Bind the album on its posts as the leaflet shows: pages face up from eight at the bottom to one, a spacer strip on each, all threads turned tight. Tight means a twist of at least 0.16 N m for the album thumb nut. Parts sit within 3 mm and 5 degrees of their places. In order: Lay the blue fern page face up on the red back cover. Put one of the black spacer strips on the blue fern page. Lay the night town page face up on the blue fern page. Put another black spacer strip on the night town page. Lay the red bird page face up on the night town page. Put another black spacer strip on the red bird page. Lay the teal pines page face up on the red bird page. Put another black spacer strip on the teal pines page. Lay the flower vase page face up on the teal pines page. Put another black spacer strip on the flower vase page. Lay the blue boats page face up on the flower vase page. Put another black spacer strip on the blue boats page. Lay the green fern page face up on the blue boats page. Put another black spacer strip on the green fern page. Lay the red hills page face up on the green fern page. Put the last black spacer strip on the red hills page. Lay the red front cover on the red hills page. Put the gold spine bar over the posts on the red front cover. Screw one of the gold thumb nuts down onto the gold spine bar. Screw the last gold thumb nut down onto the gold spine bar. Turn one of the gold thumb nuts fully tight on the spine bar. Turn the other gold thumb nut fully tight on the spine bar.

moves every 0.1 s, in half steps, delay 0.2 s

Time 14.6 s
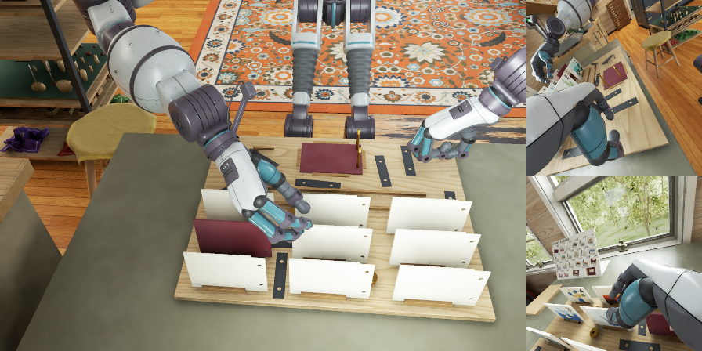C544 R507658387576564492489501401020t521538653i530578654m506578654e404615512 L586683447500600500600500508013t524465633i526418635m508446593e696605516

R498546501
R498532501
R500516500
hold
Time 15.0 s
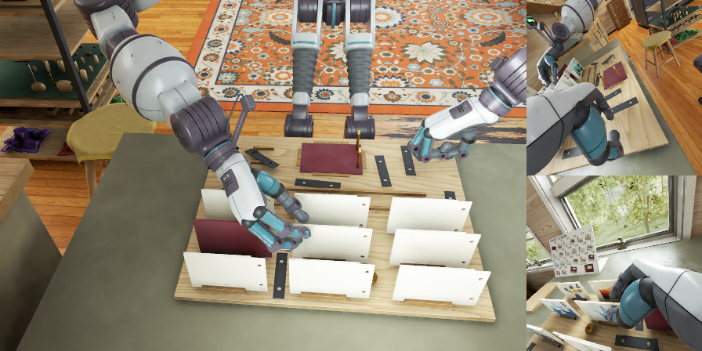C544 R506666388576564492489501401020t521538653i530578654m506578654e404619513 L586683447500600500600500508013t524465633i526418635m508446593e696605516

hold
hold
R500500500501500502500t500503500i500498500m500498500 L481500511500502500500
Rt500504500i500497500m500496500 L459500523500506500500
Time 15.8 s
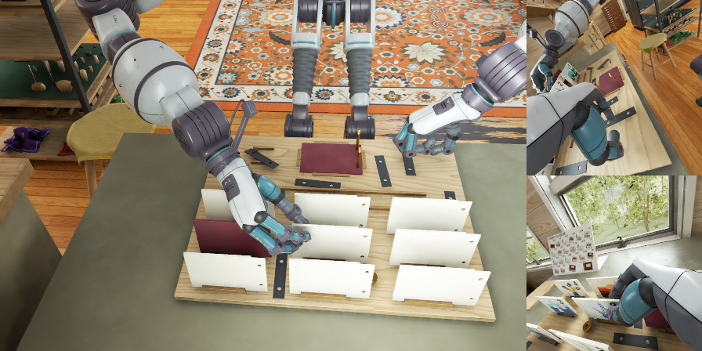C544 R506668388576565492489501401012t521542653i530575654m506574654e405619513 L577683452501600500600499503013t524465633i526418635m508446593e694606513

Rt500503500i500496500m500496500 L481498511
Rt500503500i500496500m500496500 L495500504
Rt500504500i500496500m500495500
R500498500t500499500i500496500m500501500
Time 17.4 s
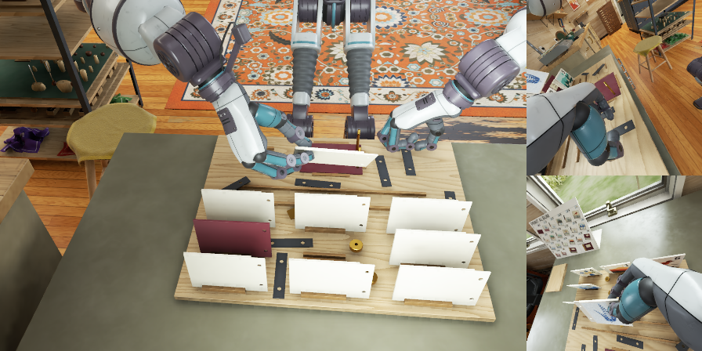C544 R509637408579555526487557419000t522548652i530568654m506568654e402600510 L571683455501600500600499499013t524465633i526418635m508446593e691607509

R508532580556500497500e502508499
R507548578556500497500e504520499
R506570576558500496500e506534498
R508586574556502495500e506544500
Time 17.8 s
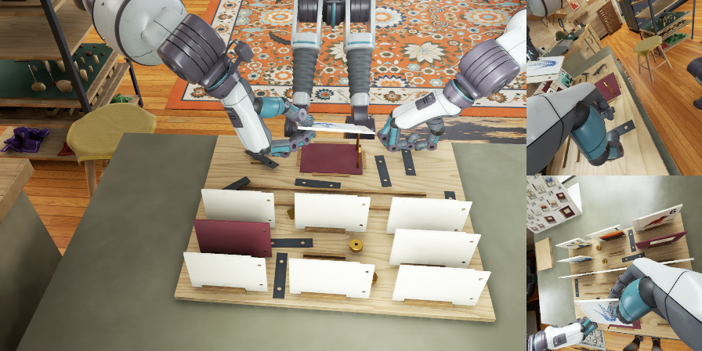C544 R511641426581538544488585448000t522548652i530568654m506568654e402599510 L571683455501600500600499499013t524465633i526418635m508446593e691607509

R508596569552502496500e507552502
R506596564547500496500e509550501
R505580549539500496500
R504556535526500497500
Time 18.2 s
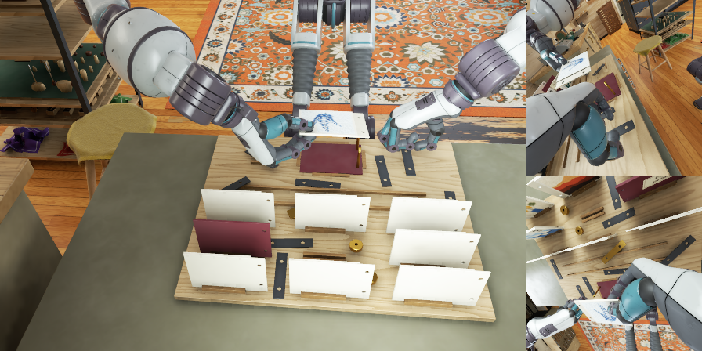C544 R512658442583517553490598485000t522548652i530568654m506568654e403607511 L571683455501600500600499499013t524465633i526418635m508446593e691607509

R502530518513500500500
R500510506504498501500
hold
hold
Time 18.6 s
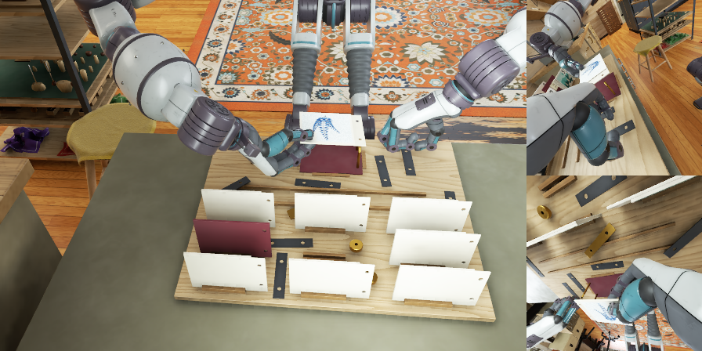C544 R513667448584506555491600502000t522548652i530568654m506568654e404615511 L571683455501600500600499499013t524465633i526418635m508446593e691607509

hold
hold
hold
R499502503497506499500
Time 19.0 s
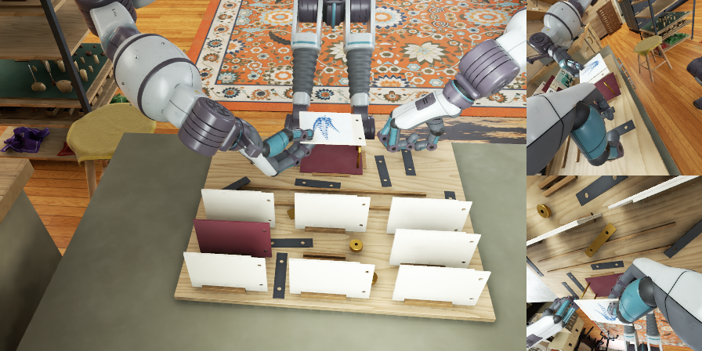C544 R513667448583506555491600502000t522548652i530568654m506568654e405615511 L571683455501600500600499499013t524465633i526418635m508446593e691607509

R499502503493510498500
R497502503493512498500
R497502503496510499500
R498508501497506499500
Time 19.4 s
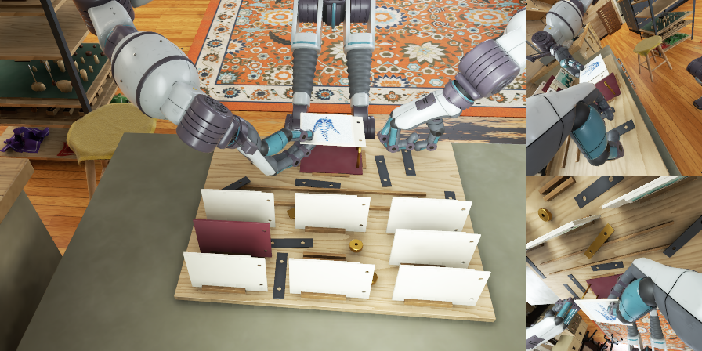C544 R513668449586507551492600499000t522548652i530568654m506568654e403615513 L571683455501600500600499499013t524465633i526418635m508446593e691607509

R502510499
R500512500
R500512500
R500512500
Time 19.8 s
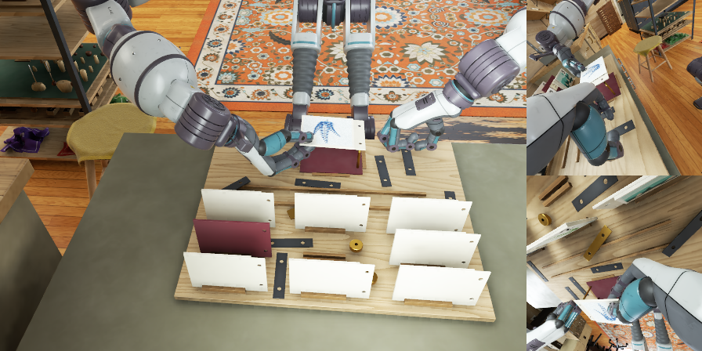C544 R513669449588508548493600498000t522548652i530568654m506568654e401615516 L571683455501600500600499499013t524465633i526418635m508446593e691607509

R500512500
R500512500
R500512500
hold
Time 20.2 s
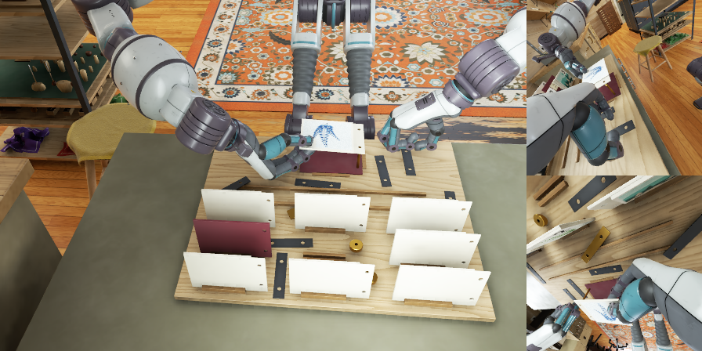C544 R513672449588507548493600498000t522548652i530568654m506568654e401617516 L571683455501600500600499499013t524465633i526418635m508446593e691607509

R500502500
hold
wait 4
R502502499501500508500 L500514500501500502500
R502502499501502515500 L501528502501500504500
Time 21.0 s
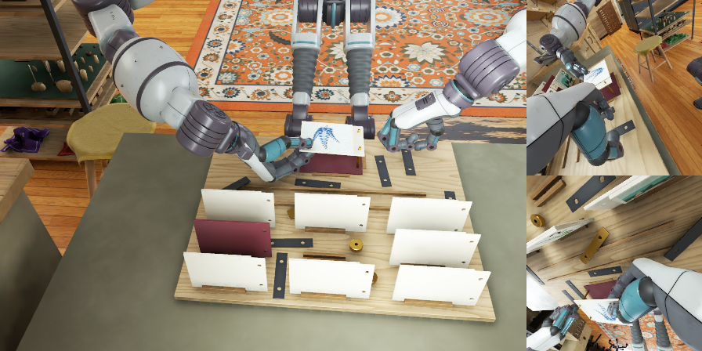C544 R513673449588508548493600498000t522548652i530568654m506568654e401618516 L571683455501600500600499499013t524465633i526418635m508446593e691607509

R504502501502500516500 L501530502
R504506501502500516500 L500522500
R504504501502500518500e510474481 L500512500
R504504499502500518500
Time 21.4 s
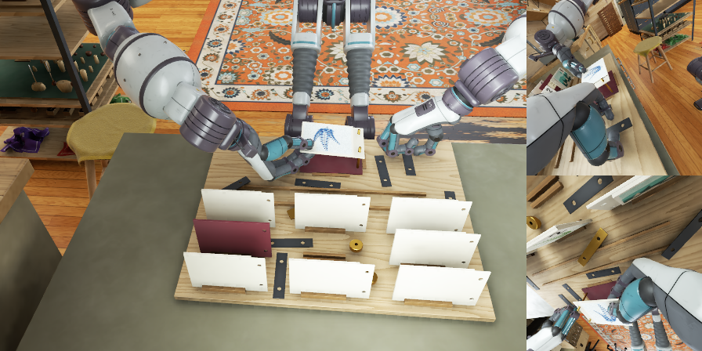C544 R513674449587514547484599499000t521548652i530568654m506568654e402615514 L571687455499600500600501499013t524465633i526418635m508446593e691609510

R504502501502500516500
R504504501501500515500
R502502499499500509500 Li500500501
R500500500499500504500i499492497m501495498
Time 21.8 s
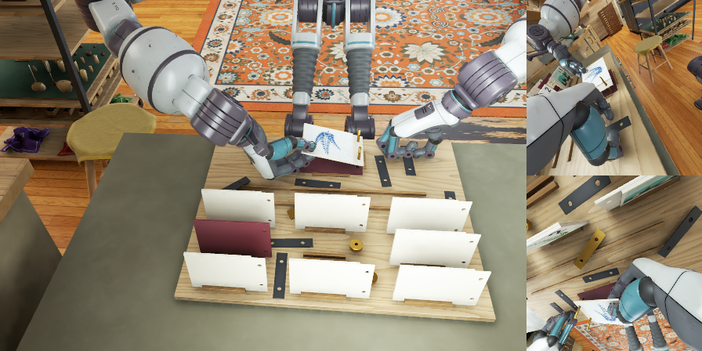C544 R514675449584525548472596500000t521548652i530568654m506568654e404611510 L571689455499600500600501499013t524465633i526418635m508446593e691609510

R500500500
Li499499501
hold
hold
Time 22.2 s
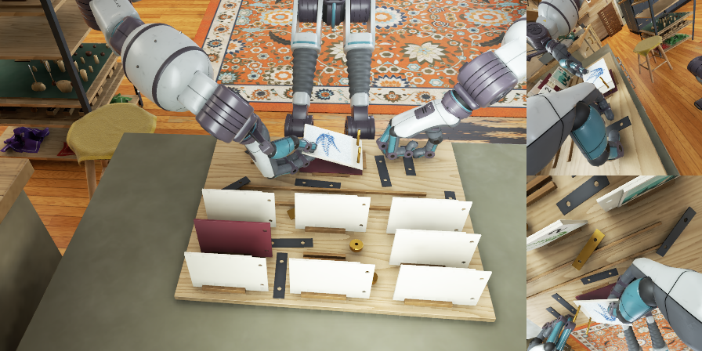C544 R514676449583528547468595500000t521548652i530568654m506568654e405609509 L571689455499600500600501499013t524465633i526419635m508446593e691609510

R500500500494498502500t500506499i500496499m500498499 Lt500497500i500503501
R501500502489496504500t500501500i500499500m500499500 L500500500t500495500i501505500
R501498504485496505500t500499500i500501500m500501500
R501500504483496506500 Li501505500
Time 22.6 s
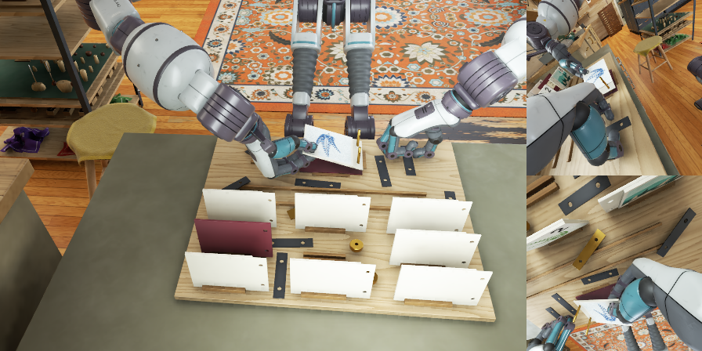C544 R514676449583531547467594497001t521547653i530568654m506568654e405609509 L571688455499600500600501499011t524464633i526420635m508446593e691609510

R501500502481496507500t500500499i500501499m500501499 Li500505500
R501500502481496507500t500499500i500501500m500501500 Lt500499500i500505500
R501502502481496513500t500495500i500505500m500505500 Lt500501499i500501499
R501508502483498519500t500495500i500507500m500506500 L500498500t501497498i501503498m500500497
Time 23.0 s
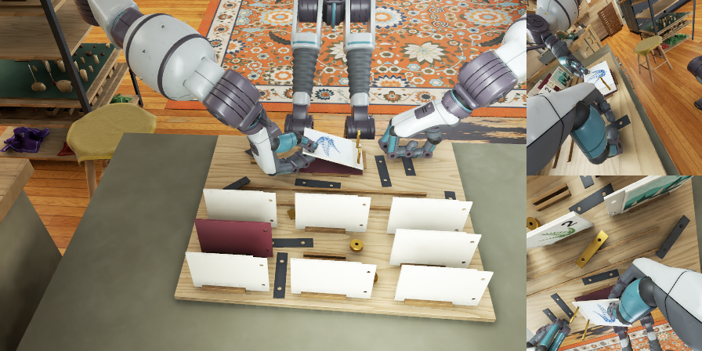C544 R514676449579540545463591484004t521545653i530570654m506570654e403607511 L571688455499600500600501499005t524461633i527425636m508446593e691609510

R502510499484500525500i500505500e509468484 L500484500t501493497i501506497m500501496
R499512498484500527500 L497464499i501506497m500500496
R495508498486500526500 L485444501t501491497i501508497m500500496e500478494
R487502494487500522500 L467428501500502500500m500500496e488472479
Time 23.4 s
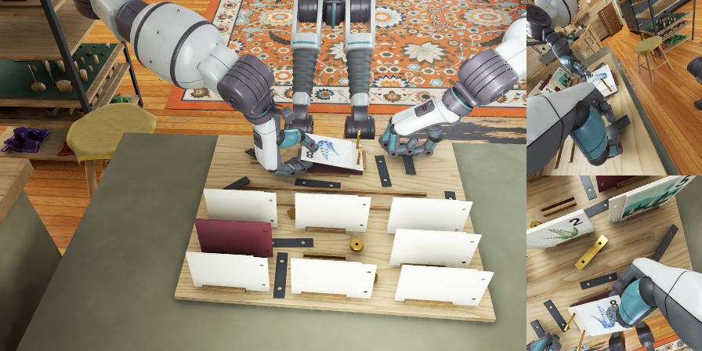C544 R514679449571557540450582472015t521541653i530576654m506576654e403602510 L571686455499600500600501499005t524462633i527426635m508446590e691609510

R476494485491500516500 L442428504m500500496
R468486482495500510500 L420442508500504500500t501491496m501500496
R470458481 L409466507499504498500
R479436482496498501500 L411488507499504498500m500500496e441498438
